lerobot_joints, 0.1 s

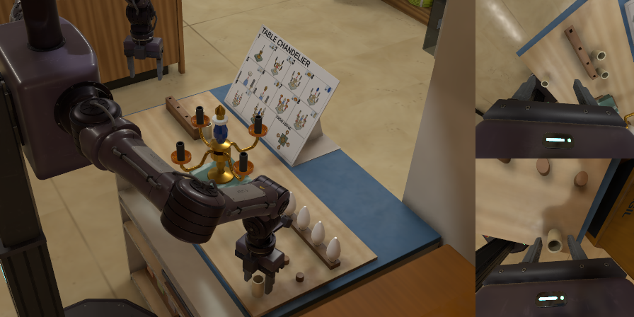R joints 91 82 -123 108 -59 -9 93, 351 -406 853, 0 0 -100, 35 -94 0, 52. L joints 129 72 -136 113 -78 7 -2, 411 364 1009, 0 0 -100, 77 -64 0, 78. Torso joints 793. Base. Camera -199 -1228 2022, 40 67 -62, 86 -50 1
{"right_j1.pos": 90.9, "right_j2.pos": 81.7, "right_j3.pos": -122.7, "right_j4.pos": 108.0, "right_j5.pos": -59.5, "right_j6.pos": -9.2, "right_j7.pos": 93.4, "right_grip.pos": 47, "left_j1.pos": 128.9, "left_j2.pos": 71.7, "left_j3.pos": -135.6, "left_j4.pos": 113.1, "left_j5.pos": -77.7, "left_j6.pos": 7.3, "left_j7.pos": -2.1, "left_grip.pos": 71, "t1.pos": 792.7, "forward.pos": 0.0, "left.pos": 0.0, "turn_left.pos": 0.0}

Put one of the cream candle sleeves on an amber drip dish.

{"right_j1.pos": 89.7, "right_j2.pos": 81.2, "right_j3.pos": -123.0, "right_j4.pos": 107.4, "right_j5.pos": -57.8, "right_j6.pos": -9.5, "right_j7.pos": 93.0, "right_grip.pos": 47, "left_j1.pos": 128.8, "left_j2.pos": 71.8, "left_j3.pos": -135.7, "left_j4.pos": 113.1, "left_j5.pos": -77.5, "left_j6.pos": 7.1, "left_j7.pos": -2.1, "left_grip.pos": 71, "t1.pos": 793.0, "forward.pos": 0.0, "left.pos": 0.0, "turn_left.pos": 0.0}
